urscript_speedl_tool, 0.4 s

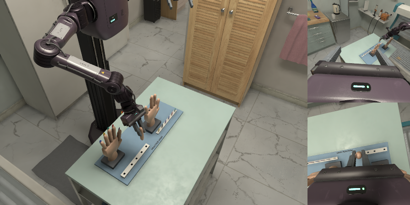R -61 924 712, 36 88 -31, -63 -1 -78, 16. L 149 588 1316, 22 41 -89, -96 -5 -26, 110. Base. Camera 1107, 0 71 70, 100 0 0

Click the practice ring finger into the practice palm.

speedl(in_tool([0.006, -0.176, -0.089, 1.01, 0.01, -1.83]), a=5) # right
rq_move(255) # right
speedl(in_tool([0.000, 0.000, 0.001, 0.00, 0.00, 0.00]), a=5) # left
rq_move(0) # left
set_base([0.000, 0.000, 0.000])
